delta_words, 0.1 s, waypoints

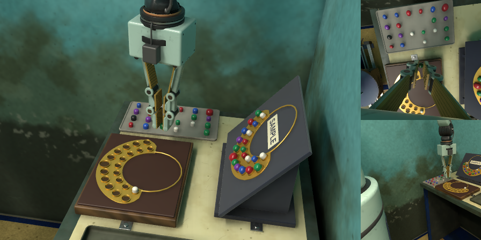R -23 555 838, 1 100 1, 92 -1 -40, 13. Camera 639, 2 55 83, 100 -3 0

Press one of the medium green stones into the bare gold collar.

R left 12 up 1 near 56 tipnear 1 tipleft 1 close 13
